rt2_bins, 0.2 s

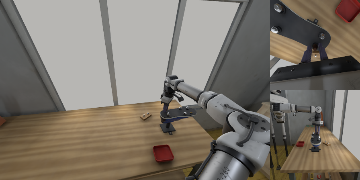R 808 -80 182, 0 -1 -100, -90 43 0, 25. Base. Camera 258 21 628, 85 20 -49, 23 -97 0

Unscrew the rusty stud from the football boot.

0 128 128 128 128 128 128 255 128 128 128
